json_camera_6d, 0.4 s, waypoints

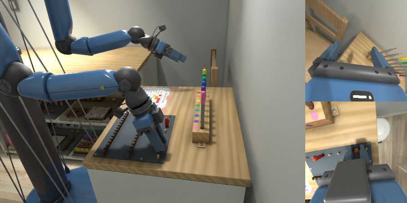R 24 130 676, 41 83 37, -22 48 -85, 24. L 125 -199 1016, 88 42 22, 15 19 -97, 94. Base. Camera 1273, -9 -87 -48
{"right": {"position": [0.024, 0.130, 0.676], "rotation": [0.885, -0.267, -0.382, -0.220, 0.484, -0.847], "gripper": 0.024}, "left": {"position": [0.125, -0.199, 1.016], "rotation": [0.444, -0.890, -0.101, 0.152, 0.185, -0.971], "gripper": 0.094}, "base": [0.000, 0.000, 0.000]}

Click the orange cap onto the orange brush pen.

{"right": {"position": [0.023, 0.130, 0.677], "rotation": [0.889, -0.272, -0.368, -0.205, 0.482, -0.852], "gripper": 0.000}, "left": {"position": [0.125, -0.199, 1.015], "rotation": [0.444, -0.890, -0.100, 0.152, 0.185, -0.971], "gripper": 0.094}, "base": [0.000, 0.000, 0.000]}
